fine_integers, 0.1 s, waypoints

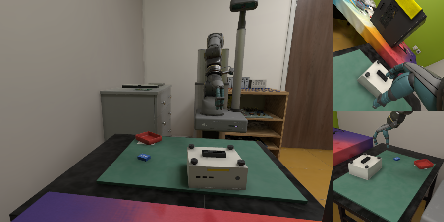R 492 -5 893, 0 0 -100, 100 7 0, 60, tips 13 2 106, 20 73 106, 5 77 105. Base. Camera 1182 -65 1010, -96 -19 -21, -20 98 0
49249,-490,89286,21408,22985,-46,6010,1273,208,10644,1965,7293,10555,545,7663,10529,0,0,0

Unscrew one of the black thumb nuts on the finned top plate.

54132,2775,87755,19643,24536,-8,4685,1274,559,10444,1966,6244,10558,545,6456,10530,-30,10,1
